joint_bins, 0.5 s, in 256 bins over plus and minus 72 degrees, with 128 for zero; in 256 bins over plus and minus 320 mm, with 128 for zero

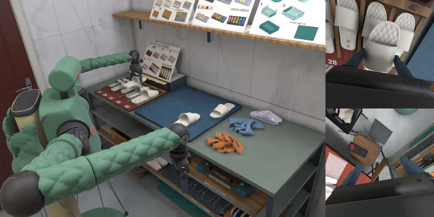R joints 22 114 -16 125 113 -83 26, 490 -552 275, 0 0 -100, 0 100 0, 110. L joints 88 100 -83 105 -89 94 35, 512 782 158, 0 0 -100, 50 -86 0, 83. Torso joints 590. Base. Camera 296 -1325 1043, 17 86 -49, 97 -23 -8

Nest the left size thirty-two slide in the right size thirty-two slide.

127 128 128 128 128 128 128 255 129 149 124 129 128 125 107 174 128 128 128 128
